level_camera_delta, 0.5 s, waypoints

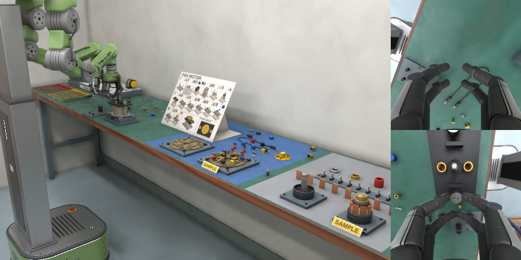R -466 518 2251, 0 100 0, -79 0 -62, 17, tips 19 -16 147, 18 17 147, -18 6 143, -18 -6 143. L -612 534 2502, 0 100 0, 32 0 95, 23, tips 19 19 146, 18 -20 146, -18 -19 146, -18 19 146. Base. Camera 641, 0 30 95, 100 2 0

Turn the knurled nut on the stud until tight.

R500500500500500500508t500496500i500505500m500507501r500493501 L500500500500500500499t501500500i500500500m500500500r500500500 B500500500
